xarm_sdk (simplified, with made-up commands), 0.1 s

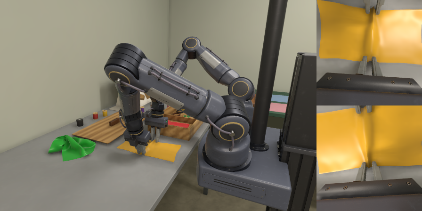R 438 -56 14, 0 17 -98, 100 0 0, 16. L 437 82 16, 1 -34 -94, -100 0 -1, 13. Base. Camera -12 839 510, 41 -86 -30, -90 -44 1
right.set_servo_cartesian([437.9, -56.4, 13.8, 179.9, -10.1, 90.2])
right.set_gripper_position(120)
left.set_servo_cartesian([436.9, 82.4, 15.7, -179.5, -20.0, -90.4])
left.set_gripper_position(97)
base.move(0.0, 0.0, 0.0)

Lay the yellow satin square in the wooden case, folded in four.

right.set_servo_cartesian([438.2, -56.9, 12.2, 180.0, -10.1, 90.1])
right.set_gripper_position(74)
left.set_servo_cartesian([435.1, 82.3, 13.0, -179.7, -20.0, -90.3])
left.set_gripper_position(58)
base.move(0.0, -0.2, 0.0)
